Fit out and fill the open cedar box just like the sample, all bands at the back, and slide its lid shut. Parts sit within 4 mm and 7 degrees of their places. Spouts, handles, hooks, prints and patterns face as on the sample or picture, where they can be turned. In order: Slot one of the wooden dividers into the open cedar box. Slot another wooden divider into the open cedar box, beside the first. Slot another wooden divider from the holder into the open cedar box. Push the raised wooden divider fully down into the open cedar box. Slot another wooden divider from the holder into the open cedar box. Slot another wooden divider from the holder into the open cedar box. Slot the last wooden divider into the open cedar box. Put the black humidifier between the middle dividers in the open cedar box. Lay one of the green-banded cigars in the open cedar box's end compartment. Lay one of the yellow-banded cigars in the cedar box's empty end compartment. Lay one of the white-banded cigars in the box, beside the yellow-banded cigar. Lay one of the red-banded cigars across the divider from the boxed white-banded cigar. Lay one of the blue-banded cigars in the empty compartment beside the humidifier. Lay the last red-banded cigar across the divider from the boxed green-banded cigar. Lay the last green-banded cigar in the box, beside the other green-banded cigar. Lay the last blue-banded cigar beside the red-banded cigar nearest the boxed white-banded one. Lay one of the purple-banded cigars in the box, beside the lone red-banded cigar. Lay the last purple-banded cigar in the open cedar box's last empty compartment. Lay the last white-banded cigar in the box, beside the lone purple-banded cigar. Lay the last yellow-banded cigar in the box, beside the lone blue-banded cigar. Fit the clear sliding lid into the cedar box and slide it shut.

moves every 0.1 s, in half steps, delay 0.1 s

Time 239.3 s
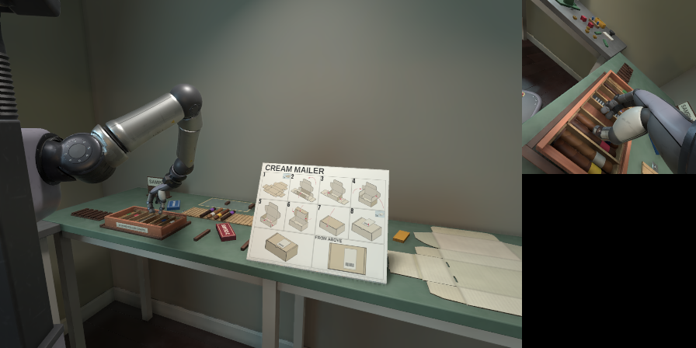C512 R401583490493598482407500537023t513522605i520557605m506557606r491534555e444488443

R589496588516500492500e503528520
R589500588518500491500e505534524
R586502587521500492500e507542525
R584516582519500493500
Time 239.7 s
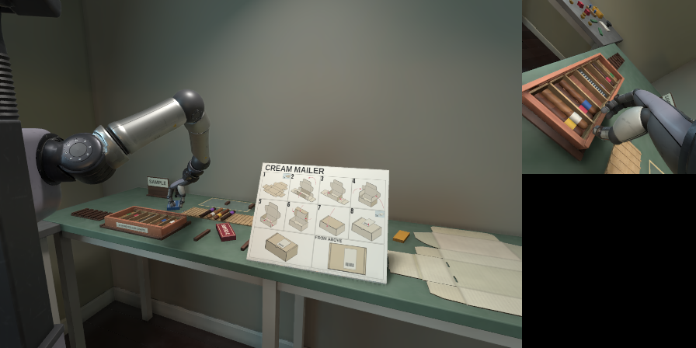C512 R416582505497600491407500536023t513522605i520557606m506557606r491534555e445492446

R575532574513500495500
R560542558
R541542540506500498500
R524530523
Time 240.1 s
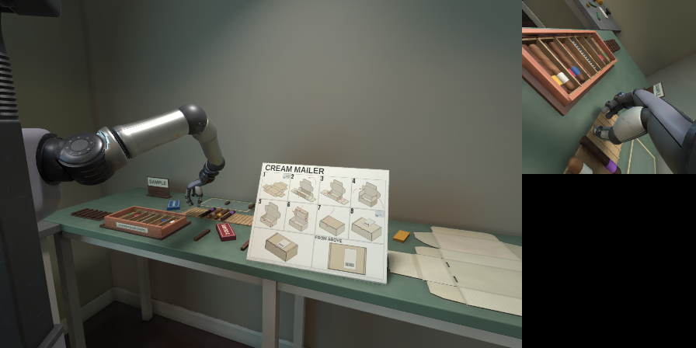C512 R430587519499600499407500536023t513522605i520557606m506557606r491534555e445503454

hold
hold
hold
hold
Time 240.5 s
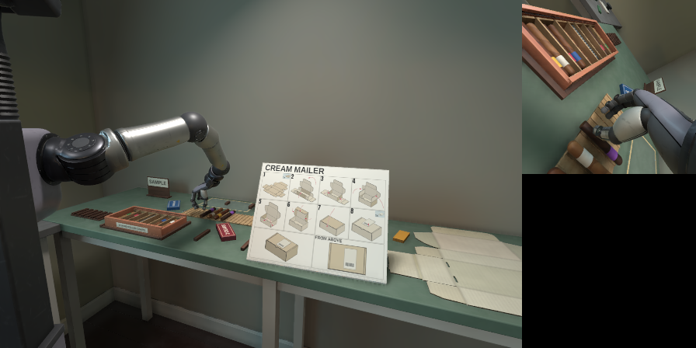C512 R432590521500600500407500536023t513522605i520557606m506557606r491534555e444506455

R509512495
R520524490
R520536490
R513536495t500505500i500495500m500495500
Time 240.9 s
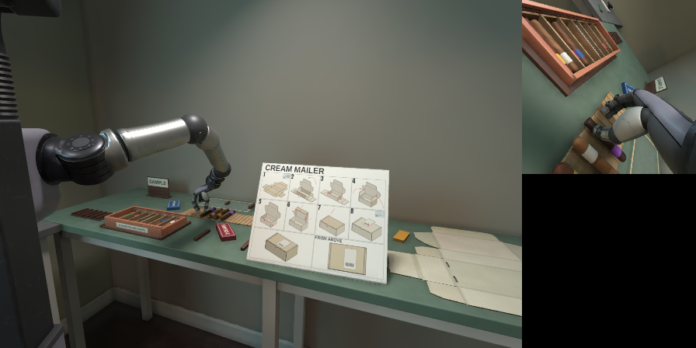C512 R434593520500600500407500536023t513522605i520557606m506557606r491534555e445507455

R503528497t500506500i500494500m500494500
R499518498499500498500t500506500i500494500m500494500
Rt500505500i500494500m500494500
Rt500502499i500498499m500498499
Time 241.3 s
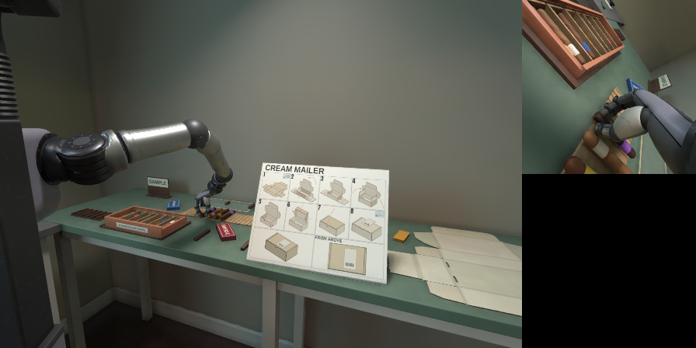C512 R435597520500600500407500536012t513526605i520551606m506551606r491534555e445511456

Rt500506498i499497499m499497499r500500499
Rt501509497m499497498r500500497
Ri499496499
Rm500496499
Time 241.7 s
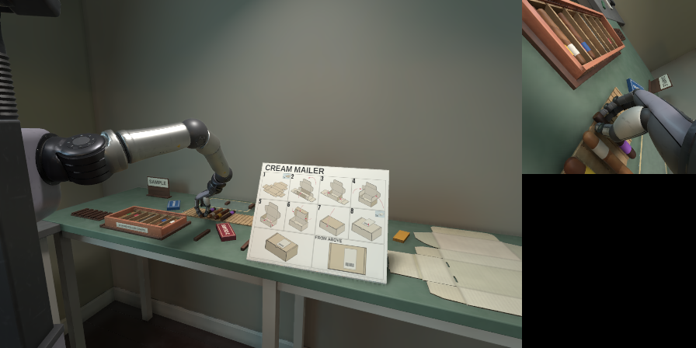C512 R435597520500600500407500536011t513527604i520551606m505552605r491534553e445511456

Rr500500498
R499498498r500500498
R501486497
R499468498t500507498r500500498
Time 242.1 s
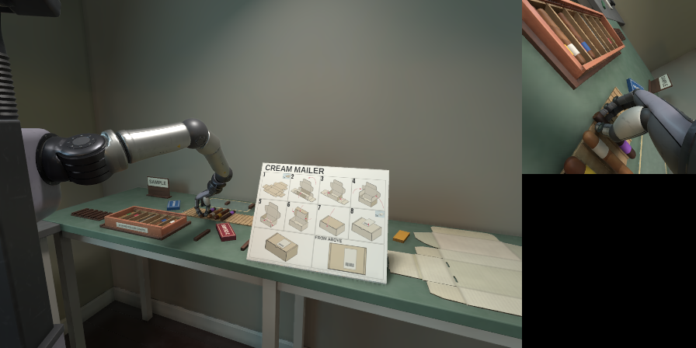C512 R436597520500600500407500536011t513527604i520551606m505551606r491534551e445511456

R497438499
R495408498
R472402489498500501500m500496498r500501499
R438420476494500502500
